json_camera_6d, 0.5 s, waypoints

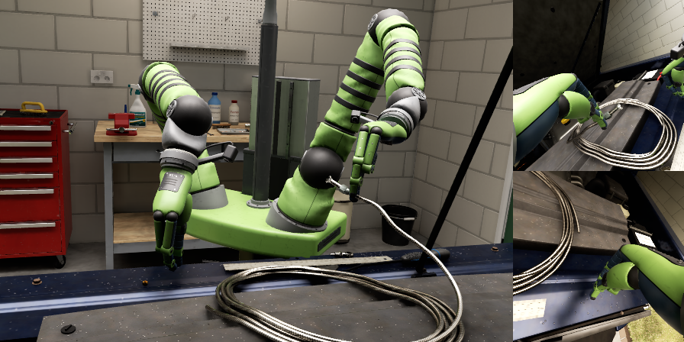R -137 151 820, -3 95 31, -25 29 -92, 0, tips 15 34 146, 14 53 144, 7 36 67. L 163 34 797, -37 90 -24, 31 37 88, 0, tips 14 -33 146, 14 -50 144, 7 -37 66. Camera 368, 5 -97 -22
{"right": {"position": [-0.137, 0.151, 0.820], "rotation": [0.968, 0.107, -0.225, -0.247, 0.294, -0.923], "gripper": 0.000, "thumb": [0.015, 0.034, 0.146], "index": [0.014, 0.053, 0.144], "middle": [0.007, 0.036, 0.067]}, "left": {"position": [0.163, 0.034, 0.797], "rotation": [-0.875, -0.252, 0.413, 0.309, 0.366, 0.878], "gripper": 0.000, "thumb": [0.014, -0.033, 0.146], "index": [0.014, -0.050, 0.144], "middle": [0.007, -0.037, 0.066]}}

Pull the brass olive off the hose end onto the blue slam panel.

{"right": {"position": [-0.138, 0.167, 0.823], "rotation": [0.969, 0.105, -0.225, -0.247, 0.294, -0.923], "gripper": 0.000, "thumb": [0.013, 0.045, 0.145], "index": [0.017, 0.038, 0.139], "middle": [0.007, 0.036, 0.066]}, "left": {"position": [0.163, 0.034, 0.798], "rotation": [-0.875, -0.252, 0.413, 0.309, 0.365, 0.878], "gripper": 0.000, "thumb": [0.017, -0.067, 0.140], "index": [0.020, -0.021, 0.128], "middle": [0.007, -0.037, 0.065]}}
